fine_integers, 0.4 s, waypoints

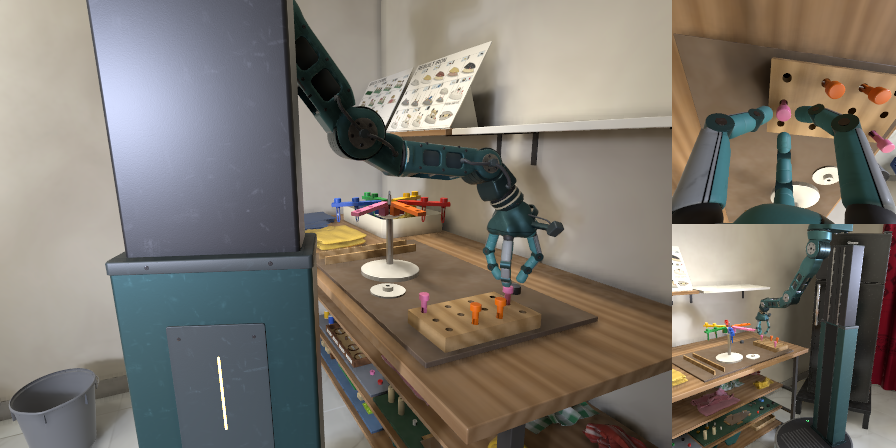R 174 -506 107, 0 0 -100, 4 100 0, 32, tips 0 -24 153, 21 12 152, -21 12 152. Base. Camera -591 -144 401, 98 0 -21, -1 -100 -3
17423,-50610,10722,699,31386,18,3173,0,-2441,15274,2082,1202,15235,-2082,1202,15217,0,0,0

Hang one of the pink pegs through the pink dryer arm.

17571,-50661,8793,697,31454,93,2229,0,-1841,15273,1682,1002,15235,-1682,1002,15217,-25,0,4
